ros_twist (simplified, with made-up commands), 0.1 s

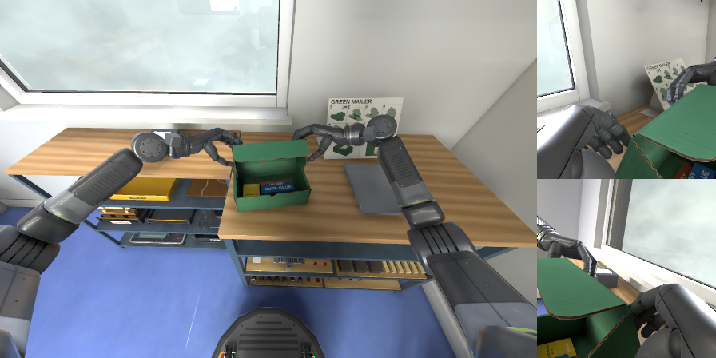R 577 -101 156, -14 65 -75, 62 64 44, 48, tips 16 15 125, 21 79 125, 5 77 125, -13 78 122, -27 80 110. L 553 103 163, 2 -68 -73, -85 38 -37, 46, tips 16 -16 124, 21 -77 125, 4 -77 125, -13 -78 122, -27 -80 109. Base. Head 0 42. Camera 125 0 519, 68 0 -74, 0 -100 0

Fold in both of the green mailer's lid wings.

right_twist: {linear: {x: -0.033, y: -0.003, z: -0.050}, angular: {x: 0.05, y: -0.55, z: 0.04}}
right_gripper: {position: 0.045}
right_thumb: {thumb_x: 0.000, thumb_y: 0.000, thumb_z: 0.000}
right_index: {index_x: 0.000, index_y: 0.000, index_z: 0.000}
right_middle: {middle_x: 0.000, middle_y: 0.000, middle_z: 0.000}
right_ring: {ring_x: 0.000, ring_y: 0.000, ring_z: 0.000}
right_little: {little_x: 0.000, little_y: 0.000, little_z: 0.000}
left_twist: {linear: {x: -0.047, y: -0.011, z: -0.029}, angular: {x: 0.17, y: -0.57, z: -0.13}}
left_gripper: {position: 0.045}
left_thumb: {thumb_x: 0.000, thumb_y: 0.000, thumb_z: 0.000}
left_index: {index_x: 0.000, index_y: 0.000, index_z: 0.000}
left_middle: {middle_x: 0.000, middle_y: 0.000, middle_z: 0.000}
left_ring: {ring_x: 0.000, ring_y: 0.000, ring_z: 0.000}
left_little: {little_x: 0.000, little_y: 0.000, little_z: 0.000}
cmd_vel: {linear: {x: 0.000, y: 0.000}, angular: {z: 0.00}}
head: {pan: 0.00, tilt: 0.00}
